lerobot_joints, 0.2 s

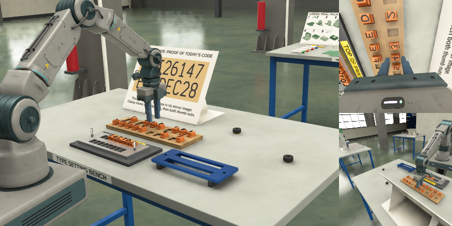R joints -7 48 -15 80 14 53 90, 666 -24 54, 0 0 -100, 98 -20 1, 33. Torso joints 540. Base. Camera -609 -857 535, 82 49 -29, 50 -86 -5
{"j1.pos": -6.9, "j2.pos": 48.1, "j3.pos": -14.8, "j4.pos": 80.3, "j5.pos": 13.6, "j6.pos": 53.0, "j7.pos": 90.2, "grip.pos": 30, "t1.pos": 540.0, "forward.pos": 0.0, "left.pos": 0.0, "turn_left.pos": 0.0}

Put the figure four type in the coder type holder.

{"j1.pos": -6.8, "j2.pos": 48.8, "j3.pos": -14.6, "j4.pos": 80.5, "j5.pos": 13.8, "j6.pos": 52.1, "j7.pos": 90.1, "grip.pos": 30, "t1.pos": 539.9, "forward.pos": 0.0, "left.pos": 0.0, "turn_left.pos": 0.0}
